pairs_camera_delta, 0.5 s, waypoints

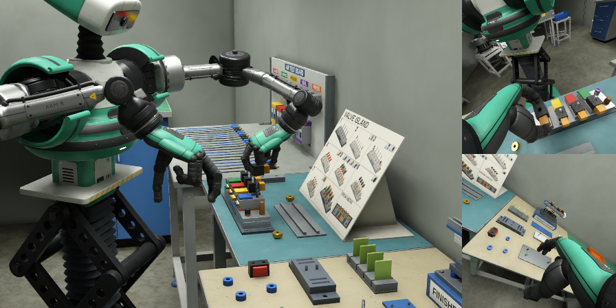R -83 74 1042, 3 97 24, 100 -3 1, 82, tips 15 -2 124, 24 95 126, 7 95 125, -10 40 66, -21 39 59. L 80 31 1572, -6 83 55, 97 -8 23, 42, tips 15 -17 124, 23 -74 125, 7 -74 126, -11 -42 56, -22 -42 51. Base. Camera 582, -2 -97 -25

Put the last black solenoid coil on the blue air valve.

R: position x=+0 y=-1 z=+0 grip=+1 thumb thumb_x=+0 thumb_y=-1 thumb_z=+0 index index_x=+0 index_y=+0 index_z=+0 middle middle_x=+0 middle_y=+0 middle_z=+0 little little_x=+0 little_y=+0 little_z=+0 | L: position x=-2 y=+9 z=-5 rotation rx=+0.1 ry=+4.1 rz=+1.0 grip=-14 thumb thumb_x=+3 thumb_y=-29 thumb_z=-7 index index_x=-1 index_y=+14 index_z=-3 middle middle_x=-1 middle_y=+14 middle_z=-5 ring ring_x=+0 ring_y=+0 ring_z=+0 little little_x=+0 little_y=+0 little_z=+0 | base forward=+0 left=+0 turn_left=+0.0
